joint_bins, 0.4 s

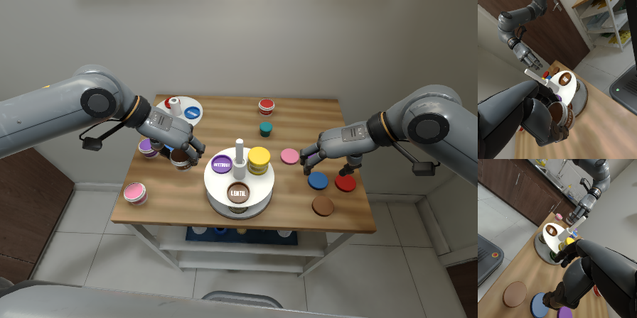R joints 15 70 -19 133 94 -68 -38, 428 -165 135, 5 1 -100, 6 100 2, 64, tips 17 6 123, 27 87 125, 6 87 124, -13 40 66. L joints 22 82 -26 134 103 -58 -48, 430 174 138, 13 -2 -99, 5 100 -1, 40, tips 17 -19 123, 26 -77 125, 6 -74 124, -14 -43 56. Torso joints 695. Base. Head 5 55. Camera 122 7 589, 57 5 -82, 9 -100 0

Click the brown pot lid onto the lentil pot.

93 134 129 128 123 143 95 170 128 128 128 128 128 128 128 128 128 128 128 128 151 93 94 147 95 115 146 65 128 128 128 128 128 128 128 128 128 128 128 128 128 128 128 128 128 128
